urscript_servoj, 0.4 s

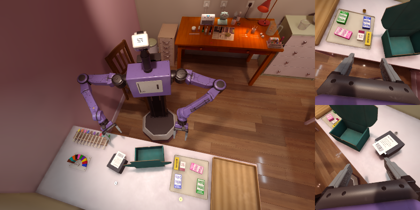R joints 71 102 95 131 84 42 -27, 442 -307 971, 51 43 -74, 64 -77 0, 94. L joints 70 74 96 135 26 72 38, 480 208 958, 60 -14 -79, -23 -97 1, 76. Torso joints 776. Base. Camera 830 133 2028, -52 -7 -85, 2 100 -10
servoj([1.2345, 1.7793, 1.6545, 2.2899, 1.4741, 0.7257, -0.4792]) # right
rq_move(0) # right
servoj([1.2269, 1.2875, 1.6806, 2.3579, 0.4524, 1.2636, 0.6610]) # left
rq_move(49) # left
set_torso([0.776])
set_base([0.000, 0.000, 0.0000])

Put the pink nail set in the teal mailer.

servoj([1.2347, 1.7817, 1.6553, 2.2940, 1.4715, 0.7256, -0.4759]) # right
servoj([1.2320, 1.0002, 1.6395, 2.0925, 0.2789, 1.4780, 0.8957]) # left
set_base([0.000, 0.000, 0.0001])
